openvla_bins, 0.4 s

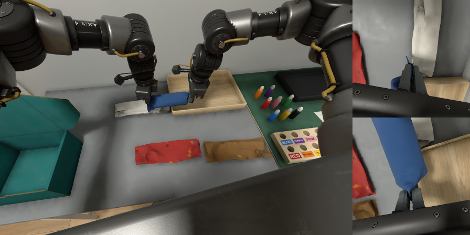R 59 -82 627, -17 49 86, -6 -87 48, 7. L -119 -74 623, -6 48 88, 5 -88 48, 5. Base. Head -14 55. Camera 590, 0 -57 -82

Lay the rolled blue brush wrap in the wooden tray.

128 128 128 128 128 128 10 128 128 128 128 128 128 0 129 128 126 128 128
